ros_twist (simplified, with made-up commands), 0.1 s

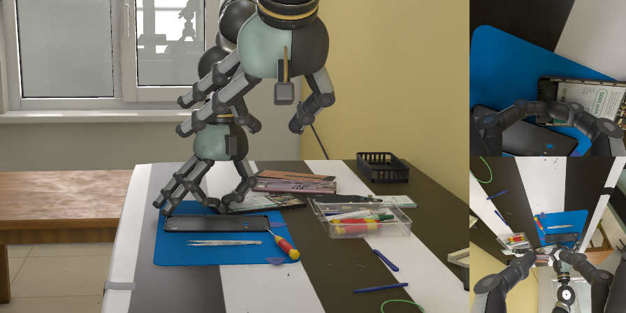R 402 -293 918, 0 57 -82, -100 0 0, 30, tips 0 -25 145, 23 101 131, 0 23 147, -23 101 131. L 350 67 708, 0 1 -100, 94 33 0, 1, tips 0 10 128, 23 -103 129, 0 -9 130, -23 -102 129. Base. Camera 321 -1054 1051, 4 97 -22, 100 -4 0

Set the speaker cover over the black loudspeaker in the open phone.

right_twist: {linear: {x: 0.000, y: 0.000, z: 0.000}, angular: {x: 0.00, y: 0.00, z: 0.00}}
right_gripper: {position: 0.030}
right_thumb: {thumb_x: 0.000, thumb_y: 0.000, thumb_z: 0.000}
right_index: {index_x: 0.000, index_y: 0.000, index_z: 0.000}
right_middle: {middle_x: 0.000, middle_y: 0.000, middle_z: 0.000}
right_ring: {ring_x: 0.000, ring_y: 0.000, ring_z: 0.000}
left_twist: {linear: {x: 0.003, y: 0.000, z: 0.023}, angular: {x: 0.00, y: 0.00, z: 0.00}}
left_gripper: {position: 0.022}
left_thumb: {thumb_x: 0.000, thumb_y: 0.046, thumb_z: 0.001}
left_index: {index_x: 0.000, index_y: 0.000, index_z: 0.000}
left_middle: {middle_x: 0.000, middle_y: -0.042, middle_z: -0.004}
left_ring: {ring_x: 0.000, ring_y: 0.000, ring_z: 0.000}
cmd_vel: {linear: {x: 0.000, y: 0.000}, angular: {z: 0.00}}
